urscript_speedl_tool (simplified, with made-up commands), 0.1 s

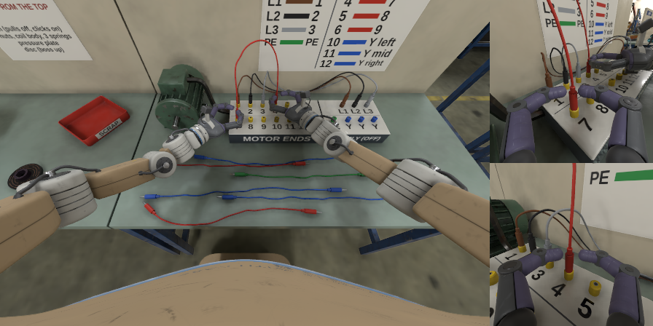R 115 459 584, -55 4 83, 83 0 55, 20, tips 0 -19 130, 0 17 130. L -28 455 506, 67 4 74, 74 2 -67, 15, tips 0 17 131, 0 -14 131. Base. Head 0 57. Camera 564, 0 84 54, 100 0 0

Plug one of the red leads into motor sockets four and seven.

right: speedl(in_tool([0.018, -0.017, -0.099, 0.50, -0.24, -0.09]), a=5)
right: rq_move(208)
right: set_thumb([0.000, 0.013, -0.004])
right: set_index([0.000, 0.000, 0.000])
left: speedl(in_tool([0.015, 0.020, -0.099, -0.30, -0.45, 0.47]), a=5)
left: rq_move(206)
left: set_thumb([0.000, -0.023, -0.010])
left: set_index([0.000, 0.001, -0.010])
set_base([0.000, 0.000, 0.00])
set_head([0.00, 0.00])
